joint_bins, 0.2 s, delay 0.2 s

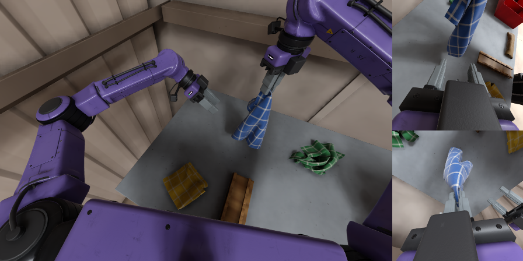R joints 112 38 96 89 -19 -139 -102, 501 -156 313, 1 1 -100, -50 86 0, 10. L joints 86 39 100 93 -32 -76 -21, 504 -2 212, -15 -77 -62, -98 5 18, 50. Torso joints 746. Base. Head 9 56. Camera 120 11 600, 55 8 -83, 15 -99 0

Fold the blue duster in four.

135 132 126 131 136 125 103 4 110 119 144 117 139 124 103 135 129 128 128 128 128 128
